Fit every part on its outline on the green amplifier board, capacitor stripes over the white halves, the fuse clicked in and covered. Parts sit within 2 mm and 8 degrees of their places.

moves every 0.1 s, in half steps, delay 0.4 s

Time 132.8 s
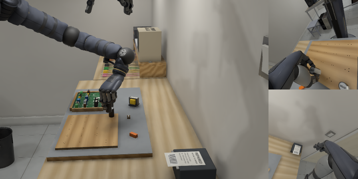C519 R481512455500600500596500472096t515488623i521606624m504606625r487607622l472604602e412491400 L469614535500600500548500588011t515472624i516436625m507456569r490460561l479461555e420550595

L484500558498432499500
L484500558500430500500t501493498i501506498m500499499r499499499l500499499
L485500556500432500500
L484500554501434498500
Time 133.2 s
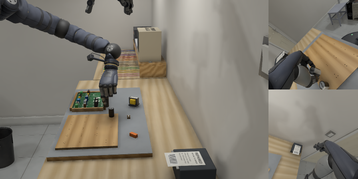C519 R481512455500600500596500472096t515488623i521606624m504606625r487607622l472604602e412491400 L466614546500600501505499600011t515472624i515437625m507456565r490459558l479460553e406540611

L484500552502436499500
L488500540500448500500
L494498527498464499500
L495500522500472500500
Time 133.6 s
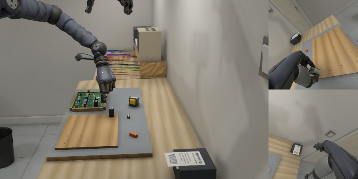C519 R481512455500600500596500472096t515488623i521606624m504606625r487607622l472604602e412491400 L462614558499600500455500589011t515472624i515436625m507456564r490458557l478459552e398522619

L494500521500474500500
L494500521500474500500
L493498523500472500500
L492498525500470500500
